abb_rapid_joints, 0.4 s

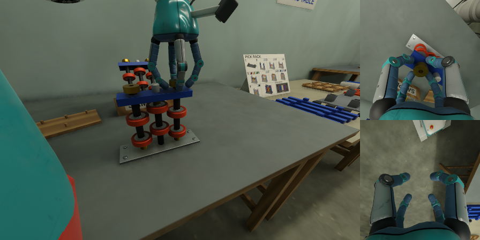R joints 130 81 -119 126 117 -71 37, 355 -286 218, 0 0 -100, 94 33 0, 57, tips 0 -35 123, 35 0 123, 0 35 123, -35 0 123. L joints 75 76 -61 135 -81 88 -47, 326 249 157, 1 -4 -100, -55 -83 3, 36, tips 0 25 123, 25 0 123, 0 -24 123, -24 0 123. Torso joints 448. Base. Head 44 30. Camera 142 63 216, 62 60 -50, 69 -72 0
T_ROB_R: MoveAbsJ [130.0,80.5,-119.0,126.0,116.6,-71.4,36.8], vmax, fine, tool0;
T_ROB_R: g_MoveTo 56.9;
T_ROB_R: Set_thumb [0.0,-35.0,122.7];
T_ROB_R: Set_index [35.4,0.0,122.8];
T_ROB_R: Set_middle [0.0,35.3,122.8];
T_ROB_R: Set_ring [-35.2,0.0,122.8];
T_ROB_L: MoveAbsJ [74.6,75.8,-60.6,135.5,-81.0,87.8,-47.0], vmax, fine, tool0;
T_ROB_L: g_MoveTo 36.0;
T_ROB_L: Set_thumb [0.0,24.9,122.7];
T_ROB_L: Set_index [24.6,0.0,122.8];
T_ROB_L: Set_middle [0.0,-24.5,123.0];
T_ROB_L: Set_ring [-24.0,0.0,122.6];
Set_torso [448.0];
Set_base [0.0,0.0,0.0];
Set_head [43.9,29.9];

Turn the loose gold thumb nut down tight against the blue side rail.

T_ROB_R: MoveAbsJ [130.0,80.5,-119.0,125.9,116.6,-71.5,36.7], vmax, fine, tool0;
T_ROB_R: g_MoveTo 57.0;
T_ROB_R: Set_thumb [0.0,-35.1,122.6];
T_ROB_R: Set_index [35.0,0.0,122.7];
T_ROB_R: Set_middle [0.0,35.3,122.7];
T_ROB_R: Set_ring [-35.3,0.0,122.7];
T_ROB_L: MoveAbsJ [76.4,76.2,-62.8,135.8,-80.8,86.6,4.8], vmax, fine, tool0;
T_ROB_L: Set_thumb [0.0,24.9,122.4];
T_ROB_L: Set_index [25.1,0.0,122.7];
T_ROB_L: Set_middle [0.0,-24.5,122.6];
T_ROB_L: Set_ring [-25.0,0.0,122.6];
Set_base [0.2,0.0,0.0];
